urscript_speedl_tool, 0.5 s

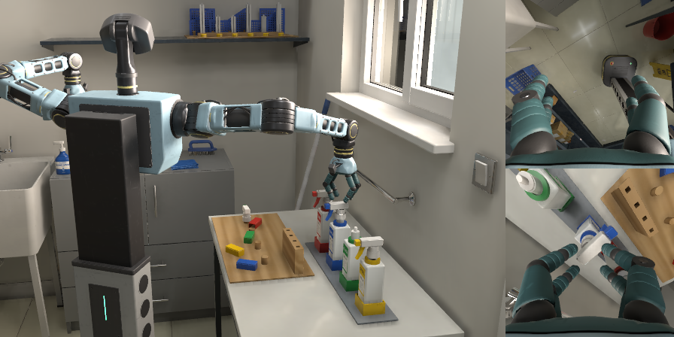R 285 582 1668, -1 100 0, -84 0 54, 32, tips 19 -24 131, 19 24 131, -19 24 131, -19 -24 131. L -688 404 2080, 0 100 0, 95 0 -31, 112, tips 19 66 131, 19 -66 131, -19 -66 131, -19 66 131. Base. Camera 840, 0 28 96, 100 0 0

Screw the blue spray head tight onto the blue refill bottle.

speedl(in_tool([-0.001, 0.001, 0.000, 0.00, -0.01, -2.11]), a=5) # right
rq_move(183) # right
set_thumb([0.000, 0.000, 0.000]) # right
set_index([0.000, 0.000, 0.000]) # right
set_middle([0.000, 0.000, 0.000]) # right
set_ring([0.000, 0.000, 0.000]) # right
speedl(in_tool([0.000, 0.000, 0.000, 0.00, 0.00, 0.00]), a=5) # left
rq_move(0) # left
set_thumb([0.000, 0.000, 0.000]) # left
set_index([0.000, 0.000, 0.000]) # left
set_middle([0.000, 0.000, 0.000]) # left
set_ring([0.000, 0.000, 0.000]) # left
set_base([0.000, 0.000, 0.000])
